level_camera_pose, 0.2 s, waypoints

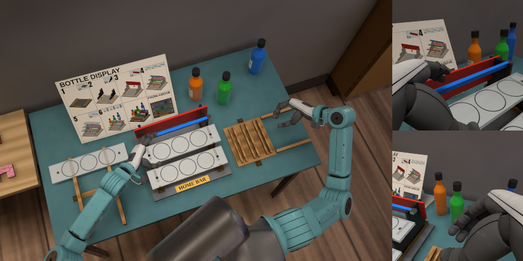R 303 1223 541, -60 76 -23, -35 0 94, 21, tips 15 29 125, 21 64 125, 5 64 125. L -129 1314 434, 64 75 16, 12 12 -99, 94, tips 18 -21 124, 24 -129 111, 4 -131 118. Base. Camera 1493, 1 93 38, 100 -1 0
R576806385440576477465500594021t500500500i500500500m500500500 L468828359564575516512512401094t500500500i500500500m500500500 B500500500

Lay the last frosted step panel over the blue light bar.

R576806385440577478465500594020i500500499m500499499 L443826357564575516511512401092t501497499m499499500
